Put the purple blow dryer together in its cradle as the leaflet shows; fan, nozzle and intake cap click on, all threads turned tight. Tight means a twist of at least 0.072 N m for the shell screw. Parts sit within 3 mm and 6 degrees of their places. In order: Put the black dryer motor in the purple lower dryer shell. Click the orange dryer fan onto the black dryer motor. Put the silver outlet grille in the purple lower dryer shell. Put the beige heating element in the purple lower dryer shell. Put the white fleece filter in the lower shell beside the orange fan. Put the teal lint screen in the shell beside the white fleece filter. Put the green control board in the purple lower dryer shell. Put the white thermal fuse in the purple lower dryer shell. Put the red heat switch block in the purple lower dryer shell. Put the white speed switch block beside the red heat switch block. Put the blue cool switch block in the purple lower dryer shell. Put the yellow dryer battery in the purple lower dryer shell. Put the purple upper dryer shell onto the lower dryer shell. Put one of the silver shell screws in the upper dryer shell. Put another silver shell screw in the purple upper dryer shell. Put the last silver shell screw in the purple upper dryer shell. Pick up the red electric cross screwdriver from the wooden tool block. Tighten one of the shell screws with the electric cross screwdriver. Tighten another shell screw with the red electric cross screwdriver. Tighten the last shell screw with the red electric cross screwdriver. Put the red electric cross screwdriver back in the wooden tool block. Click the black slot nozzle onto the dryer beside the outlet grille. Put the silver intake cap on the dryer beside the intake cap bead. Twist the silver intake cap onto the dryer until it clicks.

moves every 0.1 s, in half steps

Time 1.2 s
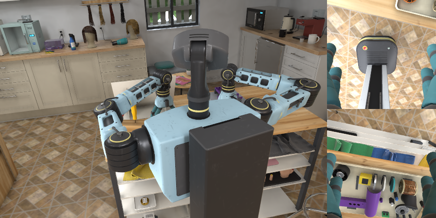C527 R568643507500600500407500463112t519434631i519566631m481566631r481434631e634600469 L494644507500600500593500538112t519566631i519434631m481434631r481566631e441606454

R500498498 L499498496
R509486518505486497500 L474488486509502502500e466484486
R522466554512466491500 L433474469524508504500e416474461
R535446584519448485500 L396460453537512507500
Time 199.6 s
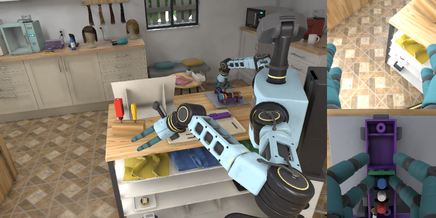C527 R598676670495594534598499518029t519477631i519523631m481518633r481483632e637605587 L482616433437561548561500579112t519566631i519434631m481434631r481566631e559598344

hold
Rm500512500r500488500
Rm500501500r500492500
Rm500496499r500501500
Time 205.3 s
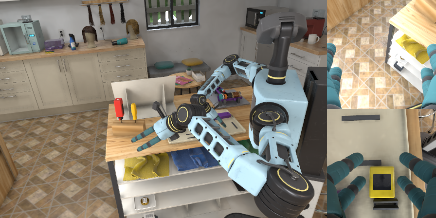C527 R572683551559580509515500401045t519469631i519531631m481531631r481469631e594605586 L482616432437561549561500579112t519566631i519434631m481434631r481566631e559598344

R502512500
hold
hold
hold
hold
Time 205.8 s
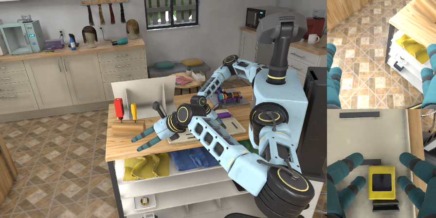C527 R572685551559581509515500401045t519469631i519531631m481531631r481469631e594605586 L482616432437561549561500579112t519566631i519434631m481434631r481566631e559598344

Rm500489500r500511500
hold
hold
Rm500490498r500509499
Rm500488498r500511498
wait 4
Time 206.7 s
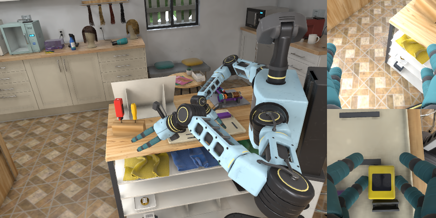C527 R571685550558581509515500401045t519469631i519531631m481525633r481475632e594605586 L482616432437561549561500579112t519566631i519434631m481434631r481566631e559598344

R502494500
R502486500
R502474500
R502464500
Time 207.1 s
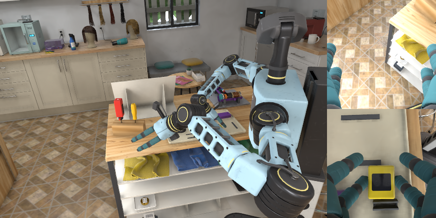C527 R572682551558581509515500401045t519469631i519531631m481525633r481475633e594605586 L482616432437561549561500579112t519566631i519434631m481434631r481566631e559598344

R502456500
R502452500
R502464500
R502478500
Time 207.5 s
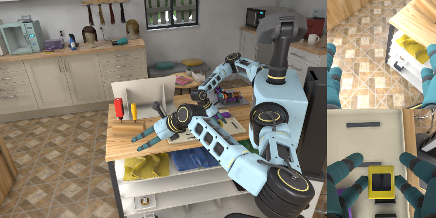C527 R572676551558581509515500401045t519469631i519531631m481525633r481475633e597602587 L482616432437561549561500579112t519566631i519434631m481434631r481566631e559598344

hold
hold
hold
hold
R510482547500484500500e527486507
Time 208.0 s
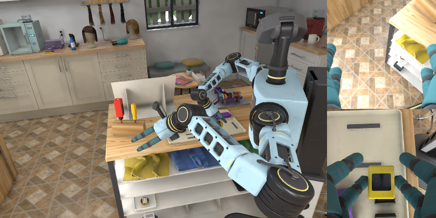C527 R572675550559581509515500401045t519469631i519531631m481525633r481475633e597602587 L482616432437561549561500579112t519566631i519434631m481434631r481566631e559598344

R520466594500466500500
R529454633500452500500
R533452647500446500500
R536456653500444500500
